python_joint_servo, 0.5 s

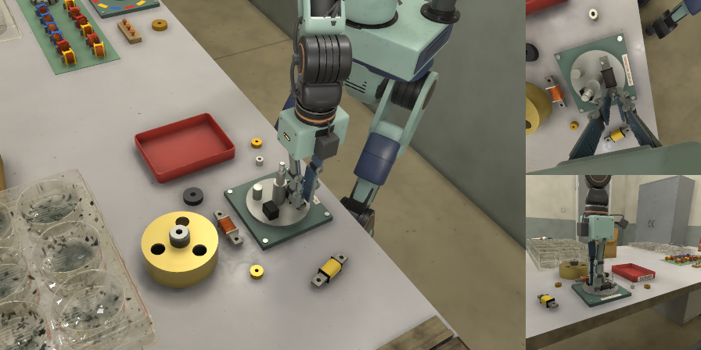R joints 9 42 36 103 -33 47 -23, 500 152 62, 0 -1 -100, -92 40 0, 14. Torso joints 319. Base. Camera 1084 451 755, -59 -39 -71, -59 80 5
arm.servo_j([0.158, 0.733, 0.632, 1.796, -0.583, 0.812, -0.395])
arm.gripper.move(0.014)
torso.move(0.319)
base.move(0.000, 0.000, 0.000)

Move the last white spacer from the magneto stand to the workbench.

arm.servo_j([0.095, 0.729, 0.615, 1.572, -0.479, 1.001, -0.279])
arm.gripper.move(0.012)
